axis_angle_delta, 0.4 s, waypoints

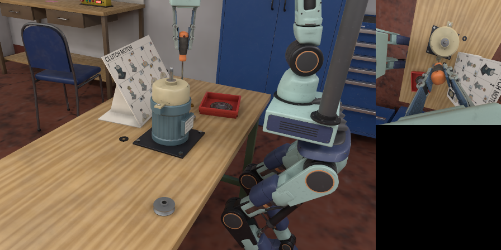R 419 123 340, -1 1 -100, 85 53 0, 30. Base. Camera -41 1136 606, 35 -82 -46, -91 -41 4

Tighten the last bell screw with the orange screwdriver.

position: 0.1 0.0 -0.4; rotation: 0.00 0.00 -1.00 53.8; gripper: 2.3
base: 0.0 -0.1 0.0
